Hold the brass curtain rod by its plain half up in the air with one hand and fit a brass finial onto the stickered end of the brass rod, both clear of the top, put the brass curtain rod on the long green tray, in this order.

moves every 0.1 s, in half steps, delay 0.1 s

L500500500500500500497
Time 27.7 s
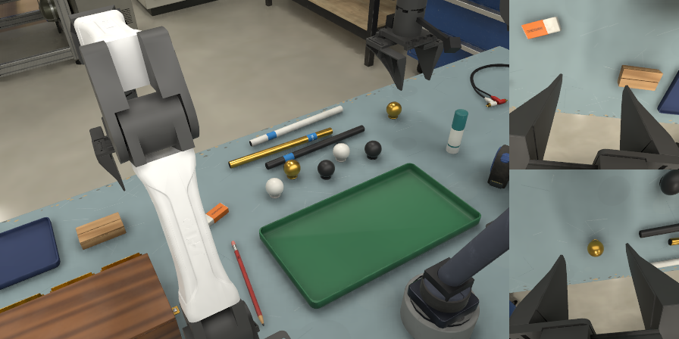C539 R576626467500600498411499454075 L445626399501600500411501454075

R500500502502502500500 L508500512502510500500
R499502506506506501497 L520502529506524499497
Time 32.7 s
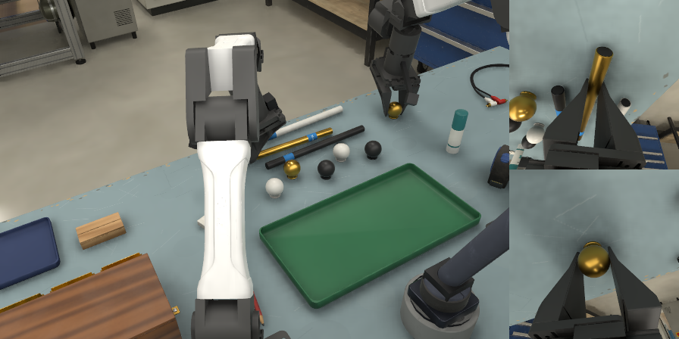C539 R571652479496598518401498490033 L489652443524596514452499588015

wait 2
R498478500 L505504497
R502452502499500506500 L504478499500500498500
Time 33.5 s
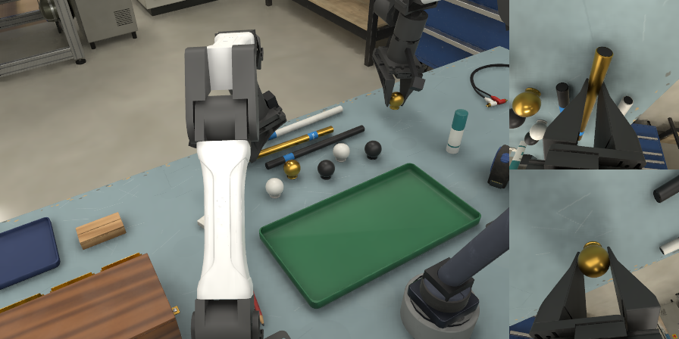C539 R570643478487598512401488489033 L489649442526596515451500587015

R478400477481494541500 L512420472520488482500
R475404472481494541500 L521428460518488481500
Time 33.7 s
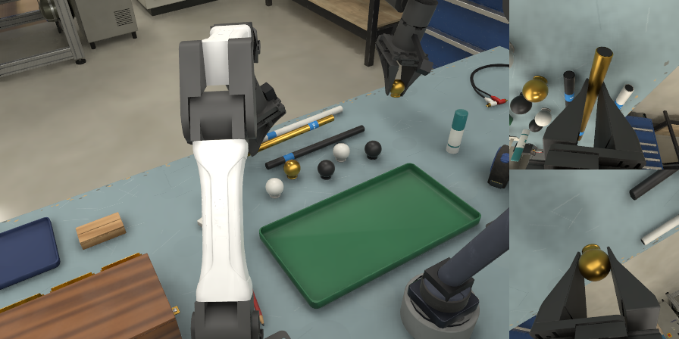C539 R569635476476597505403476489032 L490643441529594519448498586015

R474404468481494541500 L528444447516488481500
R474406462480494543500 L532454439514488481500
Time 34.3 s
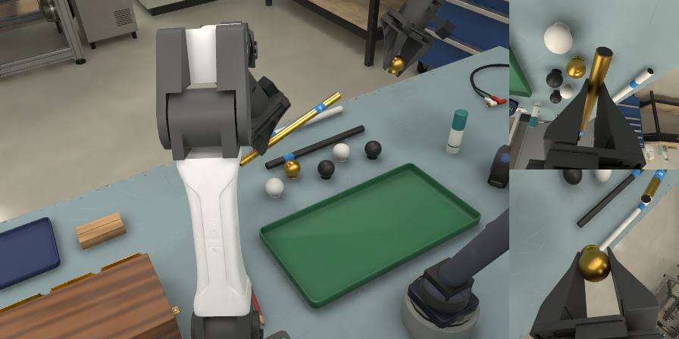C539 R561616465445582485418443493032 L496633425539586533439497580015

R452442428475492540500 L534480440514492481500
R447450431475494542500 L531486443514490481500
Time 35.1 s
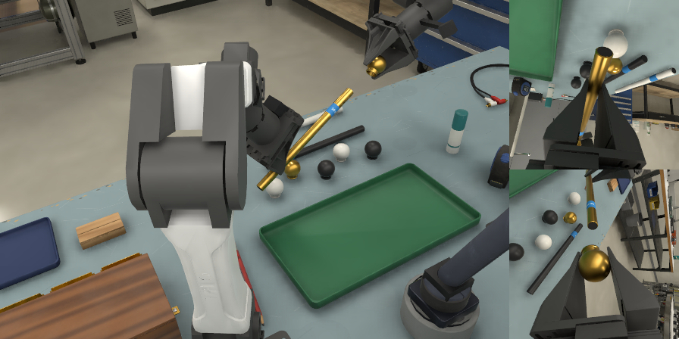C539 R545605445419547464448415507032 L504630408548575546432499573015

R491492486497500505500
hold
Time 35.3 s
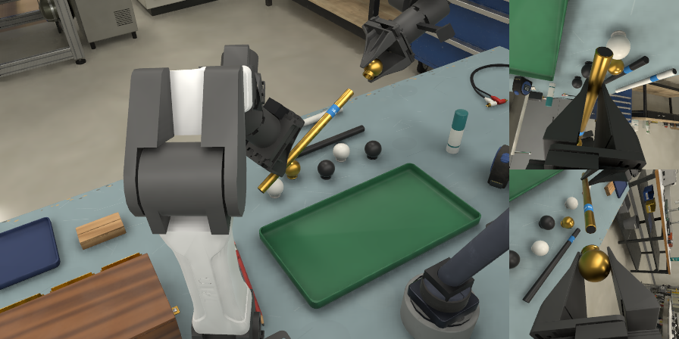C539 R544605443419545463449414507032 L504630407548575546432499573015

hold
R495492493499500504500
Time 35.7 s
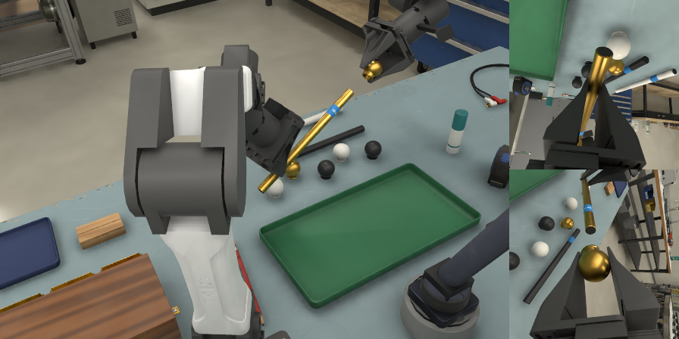C539 R543605443418545464449414508032 L504630407548575546432499573015

R472502478493514521500
R469502475493514521500
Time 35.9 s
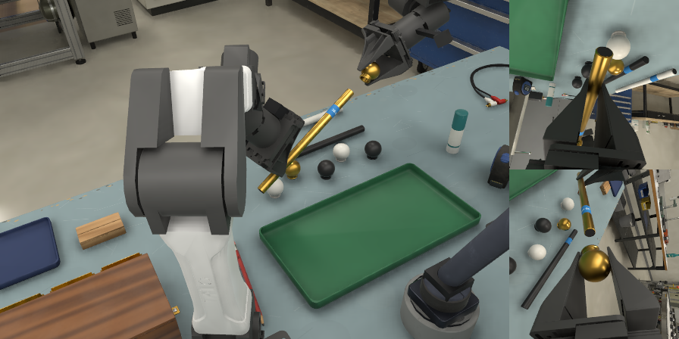C539 R542606442415541466453412511032 L504630407548575546432499573015

R473504474497510516500
R478506477
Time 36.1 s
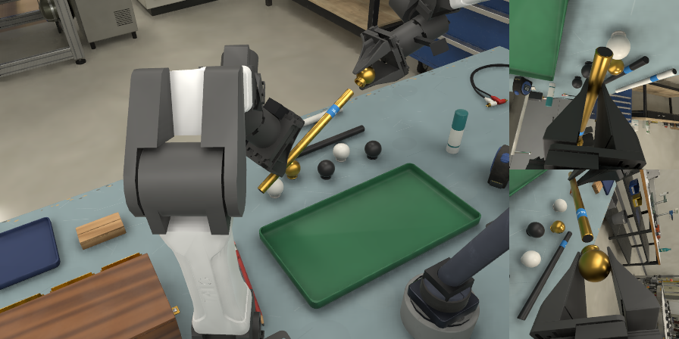C539 R539607440412536470458410515032 L504630407548575546432499573015

R485502483499502504500
hold
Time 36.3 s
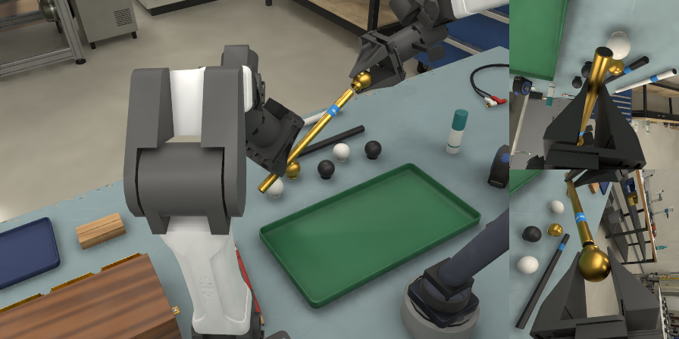C539 R537608439411534471460410515032 L504630407548575546432499573015

hold
hold
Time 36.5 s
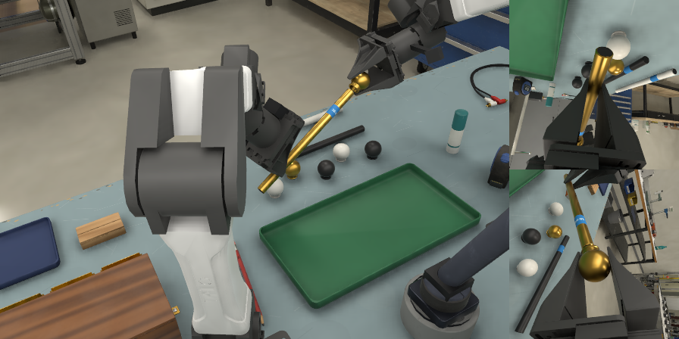C539 R537608439411534471460410516032 L504630407548575546432499573015

R497504495
R493508494500500500500
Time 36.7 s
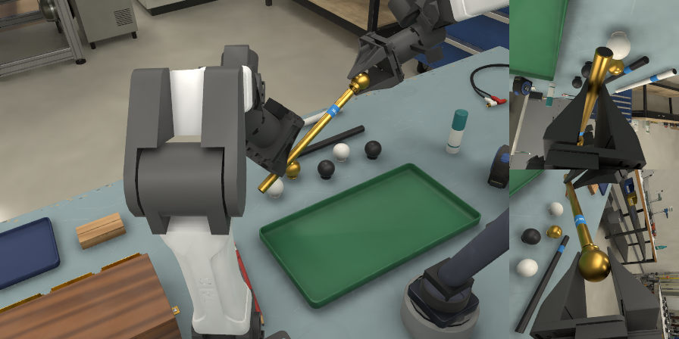C539 R537608439411534471460410516032 L504630407548575546432499573015

R491506494
R491502492502500500500
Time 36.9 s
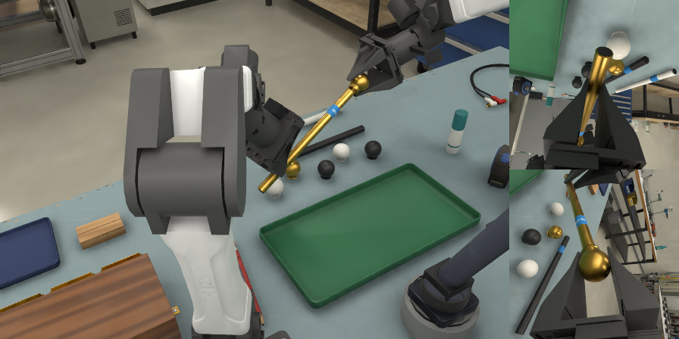C539 R536609438410534471460410516032 L504631407548575546432499573015

R491502492
R492504490
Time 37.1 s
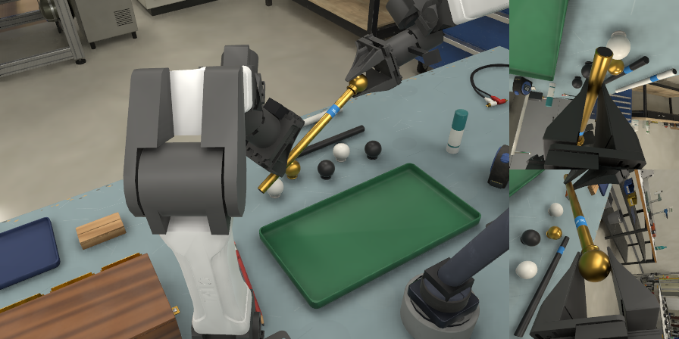C539 R535609438410534471461409516032 L504631407548575546432499573015

R490504490
R490502490
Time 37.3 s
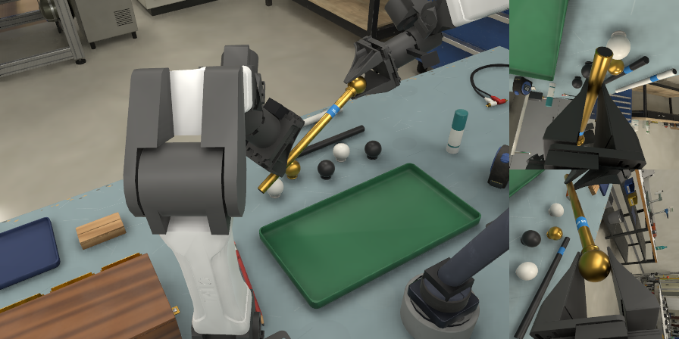C539 R535610437411534471460410516032 L504631407548575546432499573015

hold
R494498490
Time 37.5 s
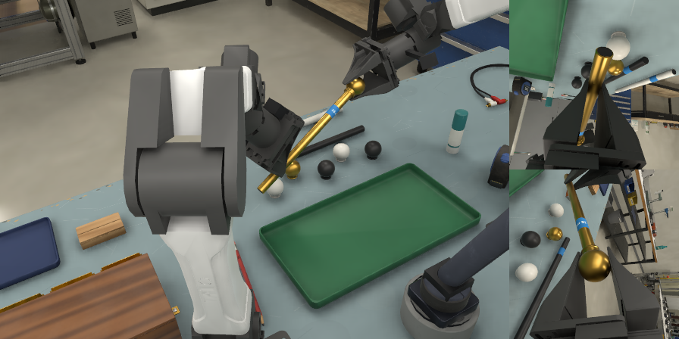C539 R534610437410534472461410516032 L504631407547575546431499573015

hold
hold
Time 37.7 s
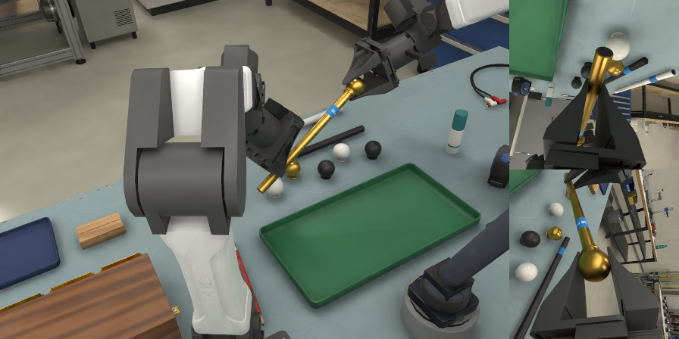C539 R534610437410534472460410516032 L504631407547575546431499572015

R495504487498496500500 L522470523516506491500
R496510481495494497500 L534448542527510487500
R491516474493492496500 L548424560539516482500
R489524465491490494500 L562400575552520477500
R485532456490488492500 L575374590564526471500
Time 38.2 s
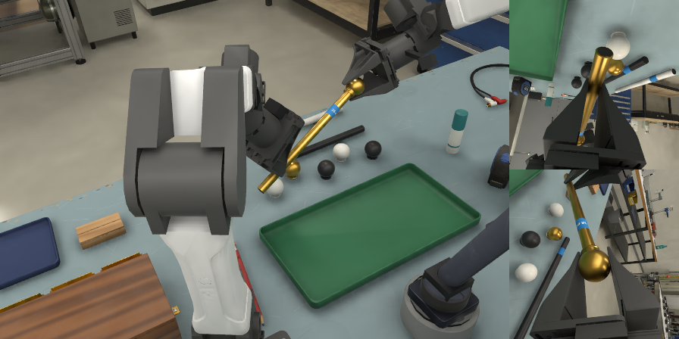C539 R534610437410534472460410516032 L504630408548574547431498573015

R485540446486488489500 L586348603575530467500
R484548439485486484500 L596324605581536464500
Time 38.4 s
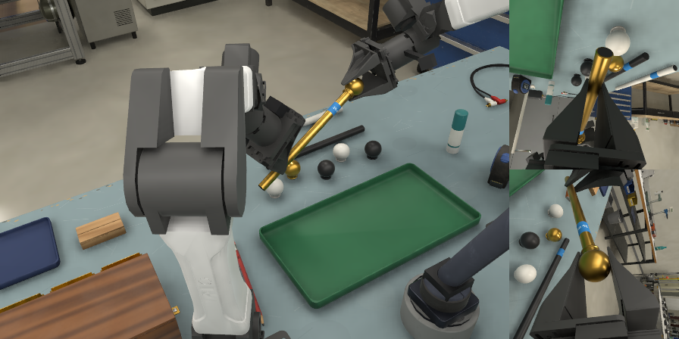C539 R533610437410534471461409516032 L505629409549573548432497573015

R483554427483484482500 L609298612595542459500
R481562418482482480500 L624268619606550455500
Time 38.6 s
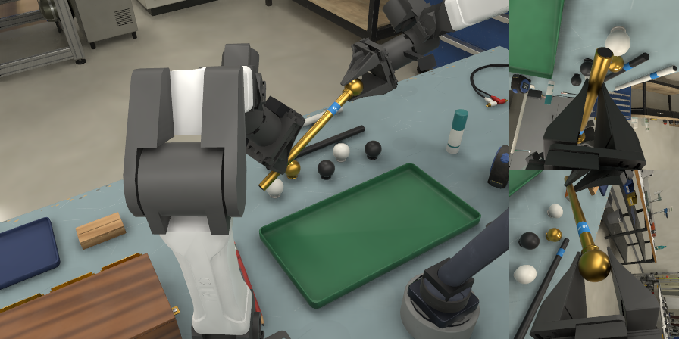C539 R533611436410534471461410516032 L505629409549573549432497573015

R479570407480480477500 L637240624619556452500
R482574404479478475500 L649210624630562448500
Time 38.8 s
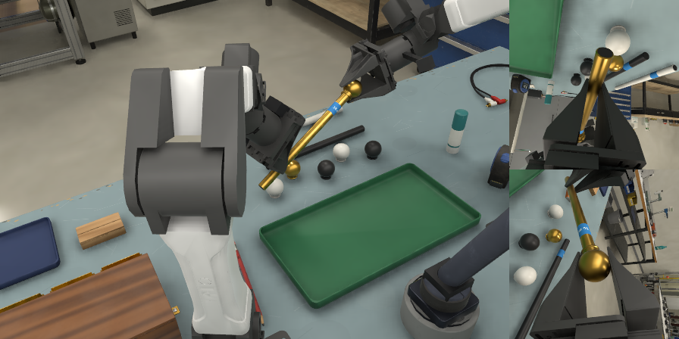C539 R532611436411534471460410516032 L505629410549572549432497573015

R483576398477476473500 L661184627639568444500
R484576396 L663180627641570443500
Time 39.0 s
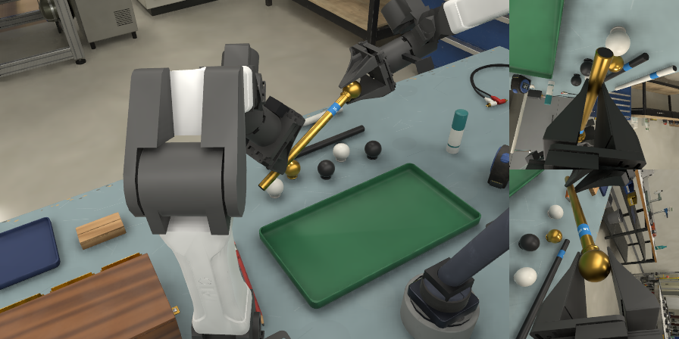C539 R532612436411534471461410516032 L505629410549572549432497573015

R483576398 L659184626639568444500
R485570407479478475500 L648208622630562448500
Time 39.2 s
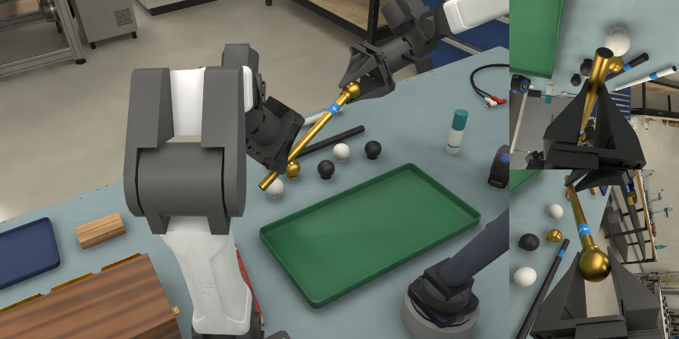C539 R532612436410534471460410516032 L505629410549572549431497573015

R488562415480480477500 L634238619617556452500
R488556424482482480500 L623266613605550457500
R488550432483484482500 L610296606592544461500
R488544440485486484500 L594326596581536466500
R489536448488488487500 L580356585568530470500
R489530457490490490500 L564386573556524475500
R491524465491490492500 L550414560545520481500
R492516472493492494500 L537440545532514486500
R494510478497494497500 L525466528520510492500
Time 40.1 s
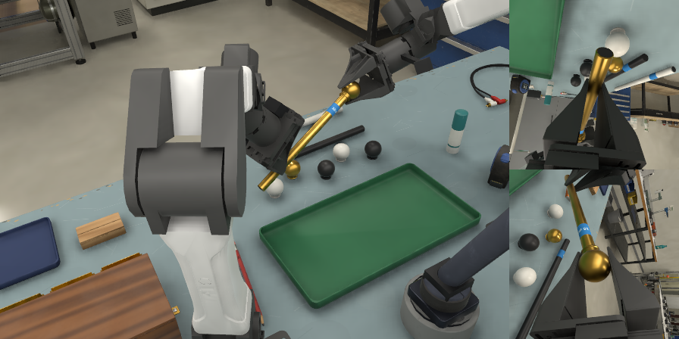C539 R532612436410534472461410516032 L504630408548574548431498572015

R497502487498496500500 L511486506507504497500
R497494495500498502500 L497506485495500503500
R500486502503500505500 L483526464482496508500
R502482509505502507500 L471542445473492513500
R504480511 L470544442470492514500
hold
L473542443
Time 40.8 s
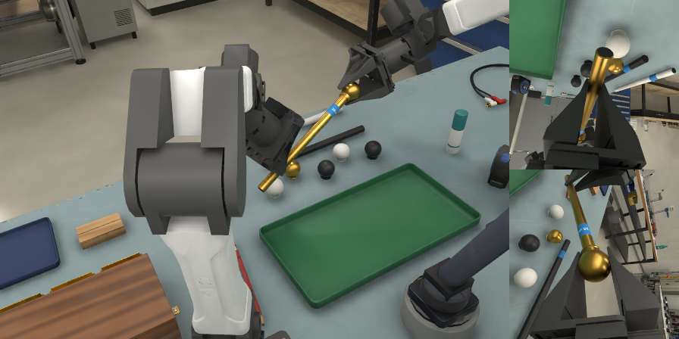C539 R532612437410534472461410517032 L503630408547575547430499572015

hold
L475540445473494513500
R501482506505500505500 L480530459479496510500
R501486504503500505500 L487516475487496505500
R500490502501500504500 L494506489495498503500
R500492500502500502528 L498498498500500500500
L500496502502500500500
hold
